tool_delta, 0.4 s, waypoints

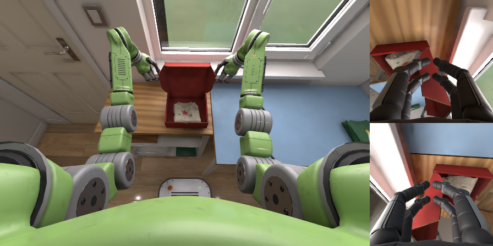R 186 538 567, -33 91 26, -2 26 -96, 4, tips 18 -10 147, 18 10 146, -18 10 146, -18 -10 146. L -161 536 575, 35 91 23, 3 -26 97, 4, tips 19 11 147, 18 -10 147, -18 -10 147, -18 10 147. Base. Head 0 62. Camera 775, 0 88 47, 100 0 0

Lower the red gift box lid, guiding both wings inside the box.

R490518503500500500501i500500500m500499501r500501500 L488485504500501499501t500500500i500500500m500500500r500500500 B500500500
